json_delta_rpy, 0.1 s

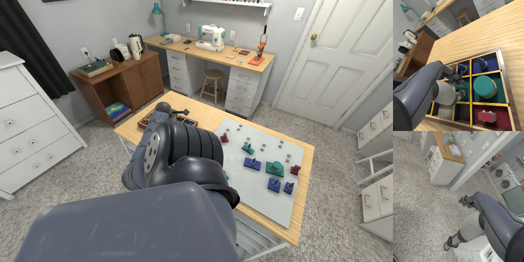R 496 -114 1293, 0 0 -100, 100 0 0, 96, tips 15 -12 123, 21 106 124, 4 106 125, -13 107 122, -28 104 102. L 60 753 908, -1 2 -100, -23 -97 -2, 10, tips 15 -34 124, 24 -60 126, 6 -59 125, -10 -43 56, -22 -42 51. Base. Head 79 46. Camera 65 79 1540, 13 68 -72, 98 -19 0

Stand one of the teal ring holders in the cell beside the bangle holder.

{"left": {"position": {"x": 0.0, "y": -0.1, "z": 2.4}, "grip": 0.15, "thumb": {"thumb_x": -0.1, "thumb_y": 1.4, "thumb_z": 0.2}, "index": {"index_x": 0.3, "index_y": -2.5, "index_z": 0.6}, "middle": {"middle_x": 0.0, "middle_y": -1.4, "middle_z": 0.4}}}
